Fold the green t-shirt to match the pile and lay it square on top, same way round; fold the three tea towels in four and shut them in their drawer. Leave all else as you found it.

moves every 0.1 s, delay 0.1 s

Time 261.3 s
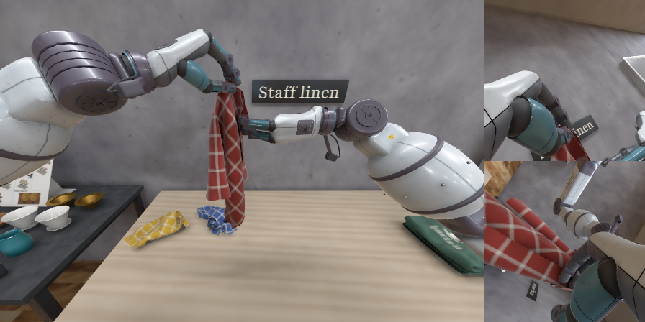C523 R508520365431500572428500431039t521528654i530588655m506588654e638581290 L493495353565547559465588469000t522446651i529430655m506434653e350547285 E500523

R499500502t500504500i500498500m500499500
R498500505t500507500i500495500m500495500
R497500506t500507500
R497500505t500506500i500494500m500495500
R497500503t500505500i500495500m500495500
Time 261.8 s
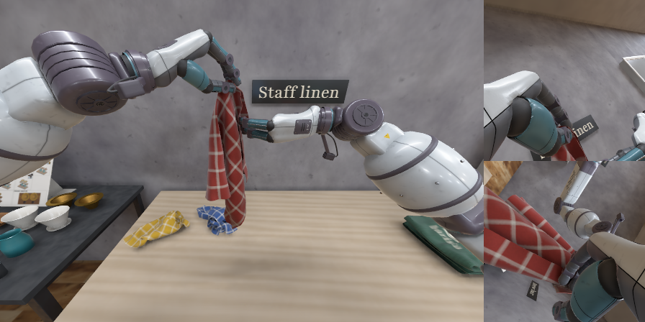C523 R507520367430500572428500430027t521536654i529582655m506583654e636581292 L493495353565547559465588469000t522446651i529430655m506434653e350547285 E500523

R498500502t500505500i500495500m500495500
Rt500505500i500495500m500495500
Ri500495500m500495500
Rt500505498i500497499m500499499
Rt502519494i500488496m500494498
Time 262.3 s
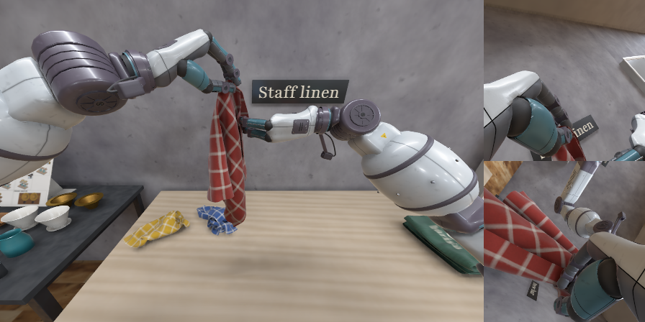C523 R506520368431500572428500431012t522543653i529574654m506576654e636581292 L493495353565547559465588469000t522446651i529430655m506434653e350547285 E500523

Rt503532487i500480492m500490496
Rt504533485i500479491m501488495
hold
Ri498480491
Rm500491497
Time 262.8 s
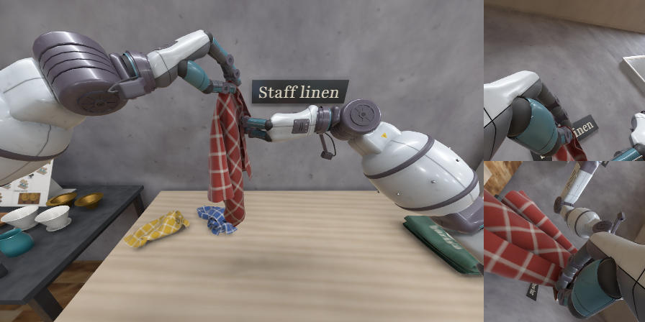C523 R506520368430500572428500430000t521556649i531570653m506571652e636581292 L493495353565547559465588469000t522446651i529430655m506434653e350547285 E500523

Rt505525487i498479491
Ri501478491
Rt507526487m501490496
Ri502478490
Rm501489496
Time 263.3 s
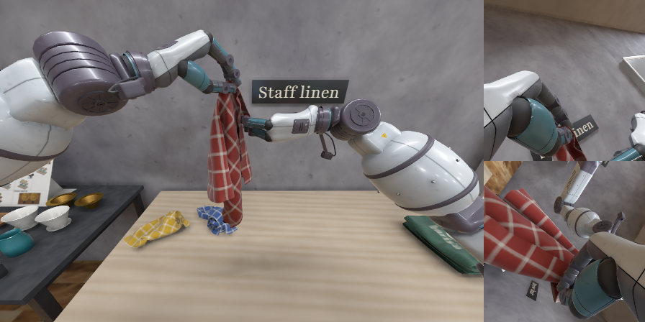C523 R506520367430500572428500430000t519556649i527568653m506571653e636581292 L493495353565547559465588469000t522446651i529430655m506434653e350547285 E500523

hold
hold
Rt509527487
hold
hold
Ri503478490
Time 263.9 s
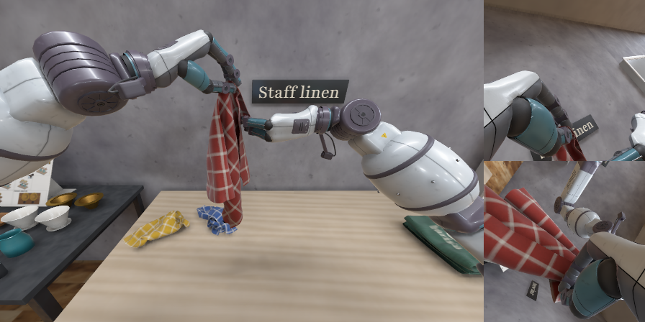C523 R506520367430500572428500430000t517557649i525569653m506571653e636581292 L493495353565547559465588469000t522446651i529430655m506434653e351547285 E500523

hold
hold
Rt506527486m500488494
hold
Rm501488495
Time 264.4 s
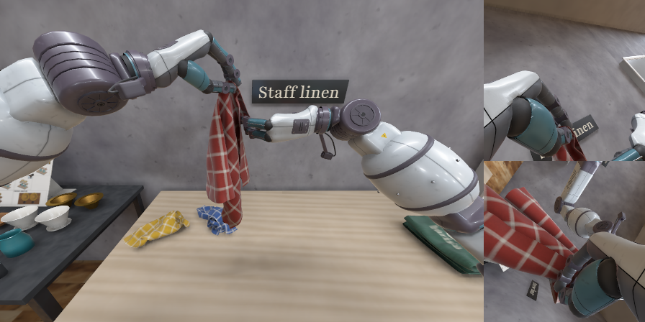C523 R506520368430500572428500430000t520557650i533566653m505571653e636581292 L493495353565547559465588469000t522446651i529430655m506434653e350547285 E500523

hold
hold
hold
hold
hold
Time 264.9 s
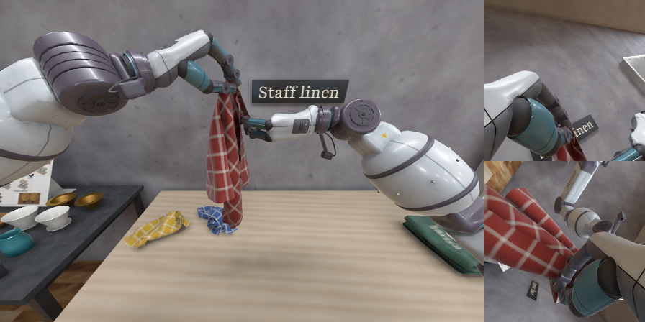C523 R506520368430500572428500430000t520557650i533566653m506571654e636581292 L493495353565547559465588469000t522446651i529430655m506434653e350547285 E500523

hold
hold
hold
hold
hold
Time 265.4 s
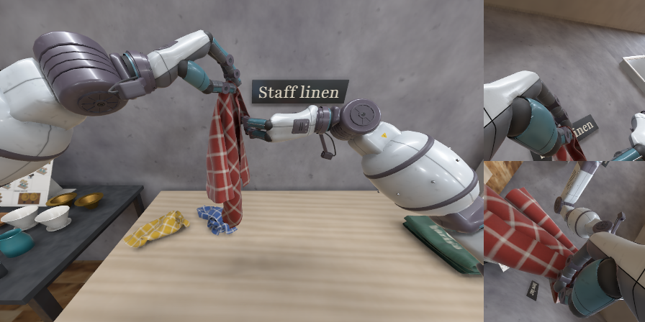C523 R506520368430500572428500430000t520557650i533566653m506571654e636581292 L493495353565547559465588469000t522446651i529430655m506434653e350547285 E500523

hold
hold
L500500500
hold
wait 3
Lt504473487i500523490m501507496
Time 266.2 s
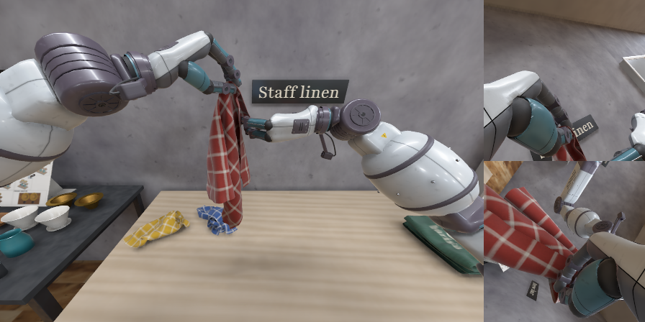C523 R506520368430500572428500430000t520557649i534566653m506571654e636581292 L493495354565547559465588469000t522446651i529430655m506434653e351547285 E500523

Lt501494496i501507496m500496499
Lt500518502i503489500m500483501
Lt500526502i503483500m500479501
Lt500526502i501482500m500482501
Rm500489495 Lt500513501i500491500m500492500
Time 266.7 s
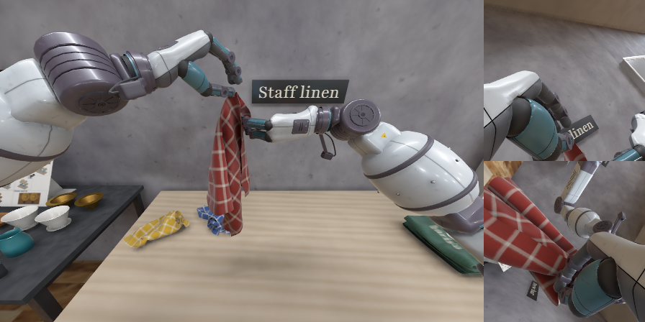C523 R506520368430500572428500430000t520557649i534566653m506569653e636581292 L493495353566547559465588469028t522465653i530417654m506416654e351547285 E500523

hold
Rt506527486
R500499500499500499500 L497500498t500499500
R500497500497501498500 L492500493
R500495500494502496500 L486500486
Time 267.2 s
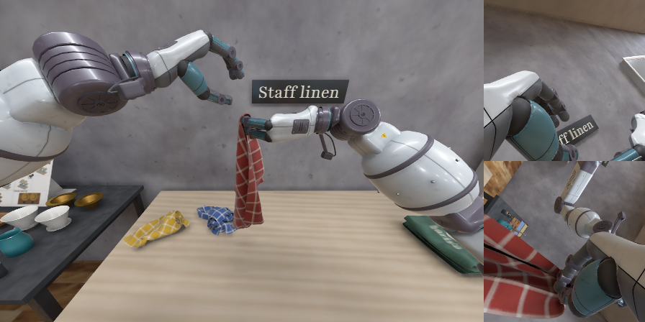C523 R506520368431502572428500431000t520557649i534566653m506568653e636579292 L492495353565547559465588469041t522473653i530411654m506411654e349547283 E500523

R500494500492503493500 L480500481499500500500
R500493500490503491500 L476501479499500501500
R500493501489503490500 L474502479499500501500
R500494502488504490500t506528486 L477504482499500501500
R501494503488504490500 L479504488499500501500
